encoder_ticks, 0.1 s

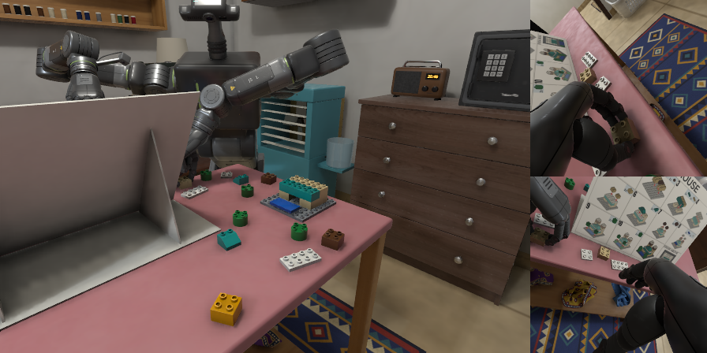R joints 146 76 -110 128 91 -65 28, 465 -255 149, 0 0 -100, 90 44 0, 96, tips 15 -12 123, 21 106 124, 4 106 125, -13 107 122, -28 104 102. L joints 126 21 -115 113 66 -41 57, 489 -43 21, 0 0 -100, -65 76 0, 25, tips 15 -26 124, 24 -66 125, 6 -66 125, -9 -40 61, -21 -40 56. Torso joints 103. Base. Camera 1223 198 317, -93 -3 -36, -3 100 0
3707,2913,794,3508,3081,1312,2368,96,15,-12,123,21,106,124,4,106,125,-13,107,122,-28,104,102,3478,2292,739,3339,2797,1584,2700,25,15,-26,124,24,-66,125,6,-66,125,-9,-40,61,-21,-40,56,103,0,0,2048

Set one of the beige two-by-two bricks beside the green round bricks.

3707,2913,794,3508,3081,1312,2368,96,15,-12,123,21,106,124,4,106,125,-13,107,122,-28,104,102,3478,2292,739,3339,2797,1584,2700,10,19,-60,110,21,-47,118,5,-48,117,-10,-40,60,-21,-40,54,103,0,0,2048
